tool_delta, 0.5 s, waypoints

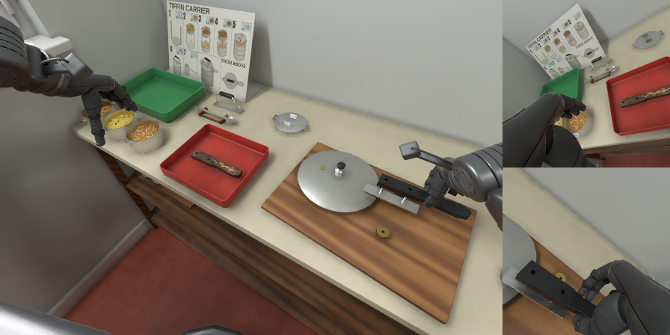R 362 476 319, 0 100 0, 57 0 82, 25, tips 15 25 124, 24 65 125, 7 66 125, -10 40 62, -21 38 55. L -309 316 429, 0 100 0, -22 0 -97, 96, tips 15 12 123, 21 -106 124, 4 -106 125, -13 -107 122, -28 -104 102. Base. Camera 1368, -5 75 67, 100 7 0

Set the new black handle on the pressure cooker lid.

R499499507500500498485t501518495i499491497m499491497r500500500l500501500 L500500500500500500500 B500500500
